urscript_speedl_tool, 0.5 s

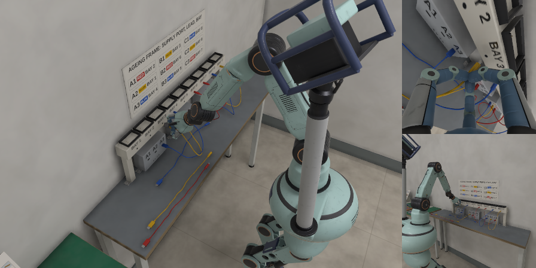R -122 1003 1092, -51 74 44, 15 -43 89, 0, tips 0 -9 133, 5 3 130, -7 6 134. Base. Camera 1178, 0 69 72, 100 0 0

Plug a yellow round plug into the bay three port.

speedl(in_tool([0.007, 0.003, 0.006, 0.00, 0.00, 0.00]), a=5)
rq_move(255)
set_thumb([0.000, -0.004, 0.002])
set_index([0.004, 0.002, 0.004])
set_middle([-0.004, 0.002, 0.004])
set_base([0.000, 0.000, 0.000])
